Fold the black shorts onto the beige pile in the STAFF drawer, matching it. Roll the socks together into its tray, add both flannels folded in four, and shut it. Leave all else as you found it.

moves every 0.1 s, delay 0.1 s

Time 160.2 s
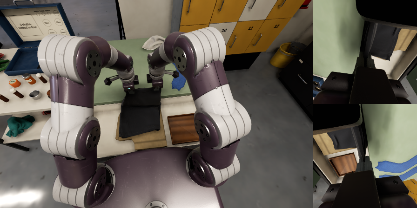C558 R498653369498599515488485598005e520549313 L465653364498599515512515402010e456548306 E492558

hold
L500499499
hold
hold
B495500500
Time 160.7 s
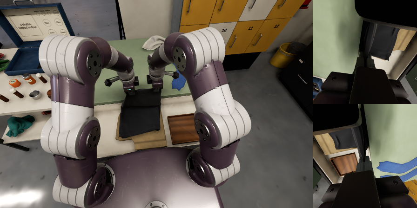C558 R498653368498599514488486598005e520549313 L465654364498599514512514402010e456548306 E492558

B482500500
L500498497500500500500 B466500500
B456500500
B454501500
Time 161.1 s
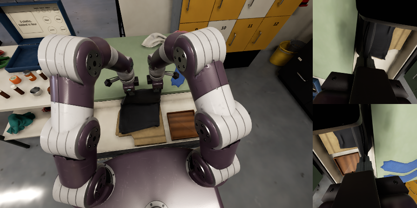C558 R498653366498599513488486598005e520549313 L465654362498599513512513402010e456547306 E492558

B460501500
B474500500
hold
hold
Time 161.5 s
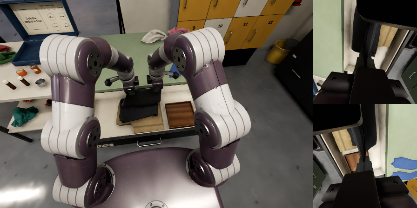C558 R498652369498599515488485598005e519550316 L465653365498599515512515402010e456548310 E492558

hold
hold
hold
hold
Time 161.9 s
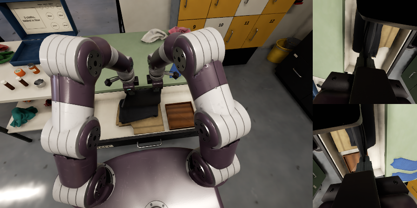C558 R498653368498599514488486598005e520550312 L465654363498599514512514402010e456548306 E492558

hold
hold
hold
hold
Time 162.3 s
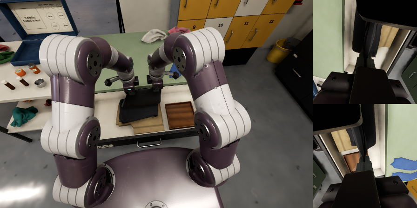C558 R498653368498599514488486598005e520549313 L465654364498599514512514402010e456548306 E492558

hold
hold
hold
hold
hold
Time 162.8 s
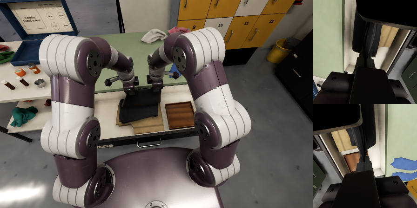C558 R498653368498599514488486598005e520549313 L465654364498599514512514402010e456548306 E492558

L500499499
R500500498 L500500498
R501506494501500500500 L501505494501500500500
R502511491502500500500 L501510491502500500500
R502512489502500500500 L501512490503500500500
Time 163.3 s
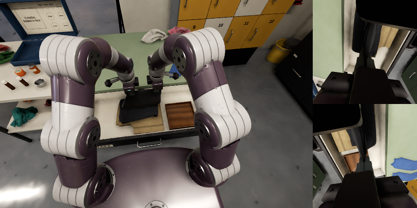C558 R498654367498599514488486598005e520550313 L465655363498599514512514402010e456548306 E492558

R501512489502500500500 L502513489
R501512489503500501500 L502512489502500501500
R502512489 L501512490503500501500
R502512489502500500500 L501512489
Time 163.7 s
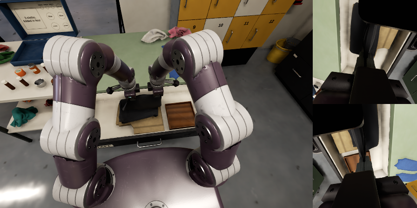C558 R498660363498598518488482598005e519550312 L466661359498598518512518402010e458549306 E492558

R501512489502500500500 L501512489502500500500
R501512489502500500500 L501512490503500501500
R502512489502500500500 L501512490503500501500
R502512489503500500500 L501512490
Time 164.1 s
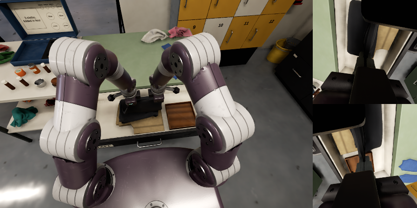C558 R499666358497598521488479597005e518552312 L466667354497598521512522403010e459550307 E492558

R502512489 L501512490502500500500
R502512491502500501500 L501511491503500500500
R501512492503500501500 L501511492504500501500
R501511492504500500500 L501511492503499501500
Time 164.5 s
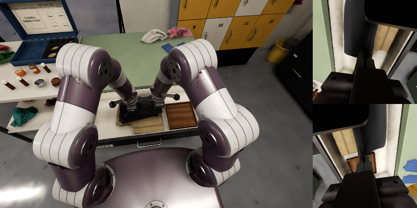C558 R499672354497597524488475596005e517555310 L467673350498597525511525404010e460554306 E492558

R501510492504500500500 L501511492503499500500
R501511492503500500500 L501512492503500500500
R501511492503500500500 L500512492503500501500
R501511493503500501500 L500511492503500501500
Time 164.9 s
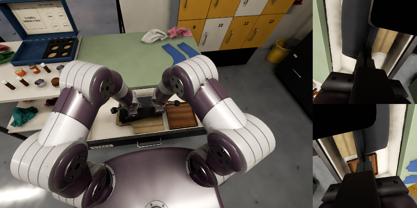C558 R500678351497596529488470595005e519562305 L467678348497596529512530405010e460561301 E492558

R502511492503500501500 L501511491503500500500
R502511492503500500500 L501511492503500500500
R501511492503500500500 L501511492503500501500
R501511493503500500500e504513489 L501511492503500501500e500509492
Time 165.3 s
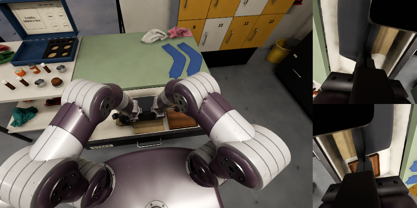C558 R500683348496594534488466593005e521569299 L468684345496594534512534407010e459568294 E492558

R501510493503500501500 L501511492503500500500
R501510494502500501500e499508498 L501511494502500500500
R501509495502500500500e494504505 L500510495e500507497
R500510496 L500510496501500500500
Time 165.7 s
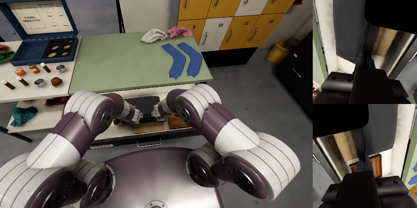C558 R501687346495593537489462592005e522574295 L468688342495593537512538408010e459573290 E492558

R500510496501500500500e495505505 L500510496502500500500
R501509496502500500500e493505507 L500509497e501508500
R500509496e494506505 L501509496501501500500e504505506
R500510496e495507504 L501510496501500500500e504505506
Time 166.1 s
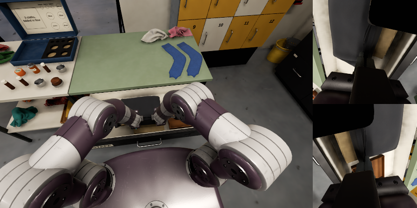C558 R501692344496592539488461591005e520576298 L468693340495592539512539409010e459577290 E492558

R501509496501500501500e496507503 L501508497502500500500e503506504
Re498504501 L501504498e502503502
R500500499 Le500501500
hold
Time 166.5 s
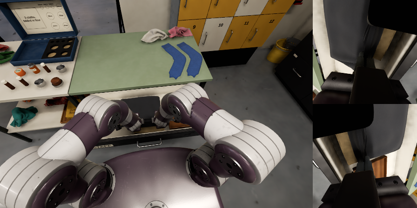C558 R501696343495591540489460591005e518578299 L468697339495591540511541409010e461579291 E492558

hold
hold
R499491503499500500500 L499491504499500500500
R499483507498500500500 L499483507497500500500
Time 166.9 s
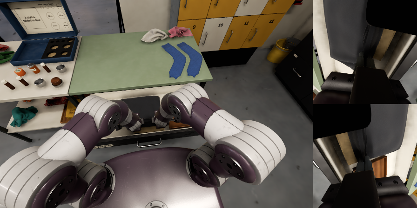C558 R501695343495592540489460591005e518578299 L468696339495591540511540409010e461579291 E492558

R499481509497500499500 L498481508496500500500
R499481510497500499500 L498481509497500500500
R499481510497500499500 L498481509497500500500
R499481509497500499500 L498481509497500500500
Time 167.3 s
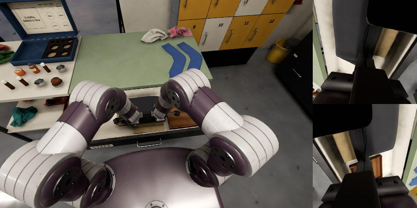C558 R500687347495593536488464593005e517570304 L468688343496593536511536407010e461570296 E492558

R499481509496501499500 L498481509496500500500
R499481510497501500500 L499481509497500500500
R499483512499500500500 L498482512
R499484513 L498483513500500500500
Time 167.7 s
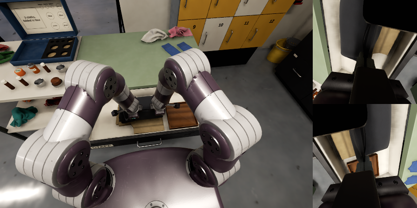C558 R500679352496595531489469594005e515560310 L467680347496595531511531406010e461561303 E492558

R498484514 L498484514
R498484515 L498484515
R498484515 L497484515
R498483515 L497483515
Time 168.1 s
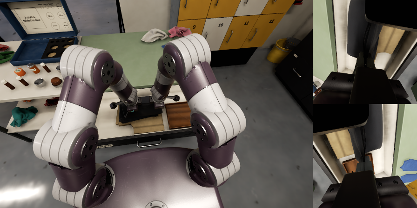C558 R499672358496595531488469594005e515554315 L466673354497595531511531406010e461555308 E492558

R498483515 L498483514500500500500
R499484515 L498484514
R499483515 L498483514
R498483515 L498483514
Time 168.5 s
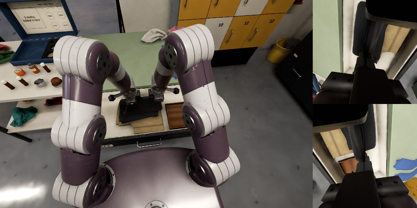C558 R498666364496595531489469594005e515550316 L466667360497595531511531406010e460551309 E492558

R498482515 L498482515
R498483516 L498482516
R497485519 L497485518
R497487521502500500500 L497487521502500500500
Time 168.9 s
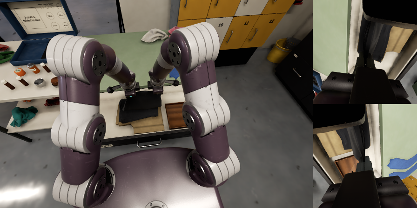C558 R497659371496595531489469594005e517548316 L465660367497595531511531406010e458549308 E492558

R498488522 L497488522
R498489523502500500500 L497489522502500501500
R497489523503500500500 L497489522503500501500
R497488522503500500500 L497489522
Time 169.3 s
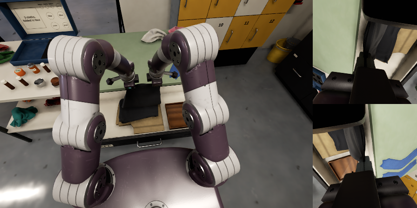C558 R496655381496594533488467594005e518550318 L464656377496594533511533406010e457551310 E492558

R498489522503500500500 L496488522503499500500
R498489522 L496488522
R498489522502500500500 L497489521503500501500
R498490521503500500500 L497490520
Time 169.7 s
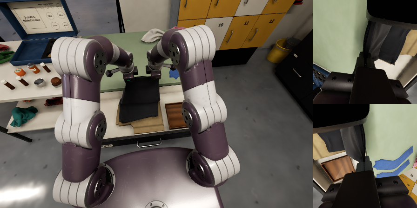C558 R495651391495594535488465593005e518552320 L462652387496593535512536407010e456553312 E492558

R498496516 L497496515
R499501511 L498501511501500500500
R499504508 L498504508
R500504505 L499504506
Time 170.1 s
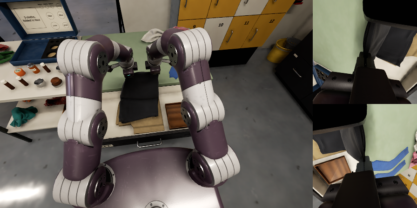C558 R494650398495593537488463592005e518556323 L462651394496593537511537408010e455556315 E492558

R501505496499500500500 L500505496499500500500
R502507486497500499500 L501506486497500500500
R503507481496500499500 L502507481496500499500
R503507480495500499500 L503507480496500499500
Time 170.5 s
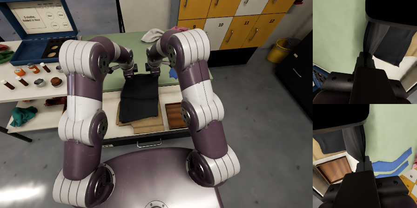C558 R494654395496594534488466593005e517557324 L462654391496594534511534407010e456557316 E492558

R503507481495500499500 L502508480495500500500
R503507481496501499500 L502508480495500500500
R503507481496501499500 L503508481495500499500
R503508480495500499500 L502508480495500499500
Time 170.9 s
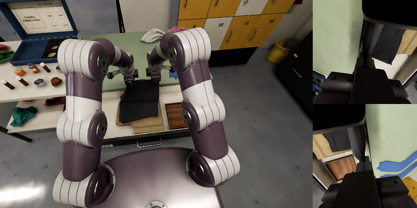C558 R495657387497596528489472595005e517555323 L463658383497596527512528405010e456556315 E492558

R503508482496500500500 L502508482496500500500
R502508484497500500500 L502508484497500500500
R503508484497500499500 L502508484498500500500
R503508484497500499500 L502508484498500500500
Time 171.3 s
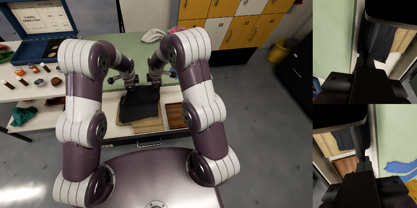C558 R496661380497597522488478597005e517555322 L464662376498598522512522403010e456556315 E492558

R502508484497500499500 L502508484497500500500
R502508485497500500500 L502508485497500500500
R502508485497500500500 L502508485497500499500
R502507485498500499500 L502507485497500499500
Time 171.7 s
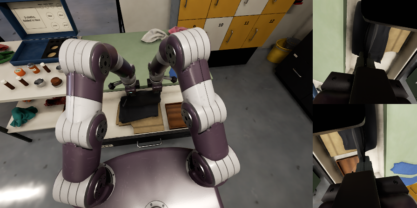C558 R497665373498598518488482598005e516555322 L465666369498598518512518402010e457555314 E492558

R502508484498500499500 L501508484497500500500
R502508485497500500500 L501508485498500500500
R502504491 L501504491499500500500
R501500497
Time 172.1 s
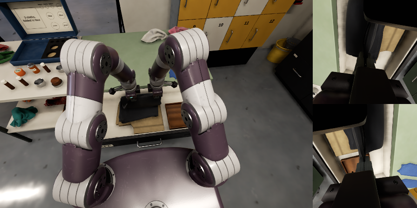C558 R498669367498599514488486598005e516555322 L465670363498599514512515402010e458556315 E492558

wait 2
L500499499
R501500498 L500500498
R501504494 L501504494
R501508490 L501508490
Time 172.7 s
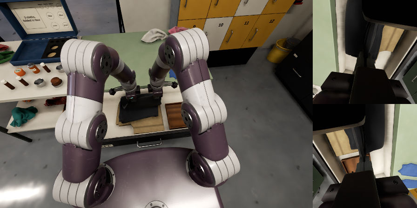C558 R498669367498599514488486598005e516555322 L465670363498599514512514402010e458556315 E492558

R502510487 L501509488
R502510487 L502509488
R502509488 L502510488
R502510488 L501510488
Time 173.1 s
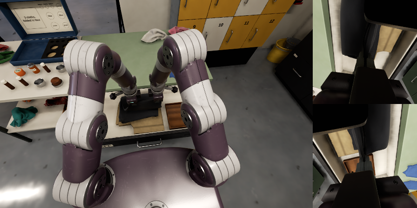C558 R498673362498599514488486598005e514556323 L466674359498599514512514402010e459557315 E492558

R502510488 L501509488
R501509488 L501510488
R501509488 L501510488
R502510488 L501509488
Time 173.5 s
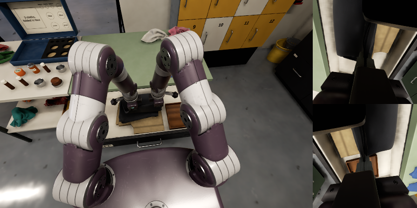C558 R499678358498599514488486598005e513558323 L466679354498599514512514402010e460558316 E492558

R503509489501500499500 L501508490
R502508490501500500500 L501508491501500501500
R501507491501500500500 L501508491502500501500
R501508490502500500500 L501507491502500500500
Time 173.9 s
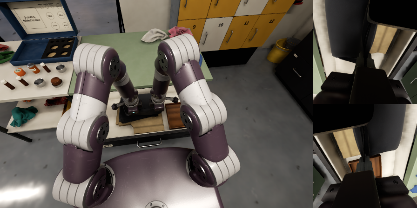C558 R500682353498599515488485598005e512560324 L467683349498599514512515402010e462560317 E492558

R501508490 L501507490502500500500
R502508489501500500500 L501508490502500500500
R502508489501500500500 L501508490
R502508490501500500500 L501508490501500500500
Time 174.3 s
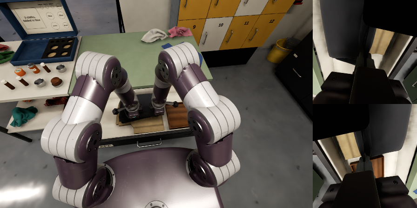C558 R500686350498598517488482598005e512564320 L468687346498598518512518402010e462564313 E492558

R502508490501500500500 L501508490502500501500
R502508490502500500500 L501508490
R502508490 L501508490501500500500
R502508490501500500500 L501508491502500500500
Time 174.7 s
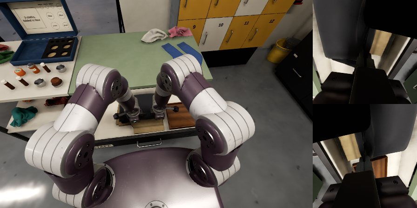C558 R500690346498598520488480597005e514568313 L468691342497598519512520403010e462569307 E492558

R501507491501500500500 L501507491
R501506492501500500500 L501506492501500500500
R502506492501500501500 L501506493501500500500
R501506493501500501500 L501506493501500500500
